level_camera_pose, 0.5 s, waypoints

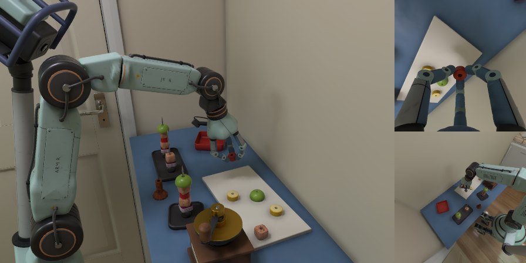R 78 503 854, 27 96 12, 85 -29 44, 22, tips 0 -19 147, 16 10 147, -16 9 147. Base. Camera 605, -2 44 90, 100 5 0
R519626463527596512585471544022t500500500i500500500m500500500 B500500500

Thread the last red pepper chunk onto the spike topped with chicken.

R491609474523596517573471562007t500505498i494496497m507497497
